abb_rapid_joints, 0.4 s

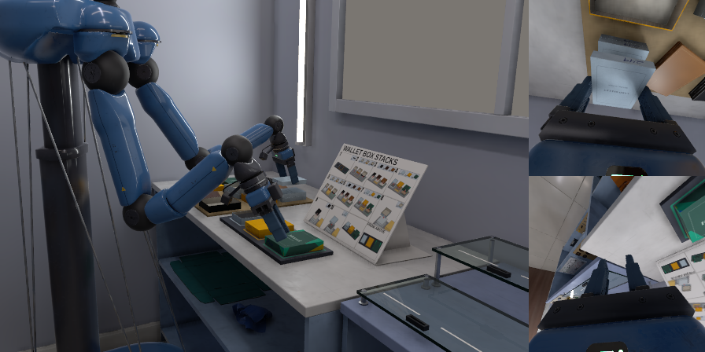R joints 20 8 123 4 -102 -6, 514 -359 129, 47 -10 -88, 21 98 1, 32. L joints 20 25 93 -2 -100 4, 599 410 93, 28 13 -95, -42 91 0, 82. Torso joints 637. Base. Camera 430 -1487 513, 4 98 -21, 100 -4 1
T_ROB_R: MoveAbsJ [20.3,7.6,122.9,4.3,-101.8,-5.9], vmax, fine, tool0;
T_ROB_R: g_MoveTo 32.5;
T_ROB_L: MoveAbsJ [19.8,25.2,93.0,-1.7,-100.0,4.2], vmax, fine, tool0;
T_ROB_L: g_MoveTo 82.0;
Set_torso [636.9];
Set_base [0.0,0.0,0.0];

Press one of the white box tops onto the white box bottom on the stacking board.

T_ROB_L: MoveAbsJ [19.8,25.7,93.5,-1.7,-101.2,4.2], vmax, fine, tool0;
T_ROB_L: g_MoveTo 77.0;
Set_base [0.0,-0.2,0.0];
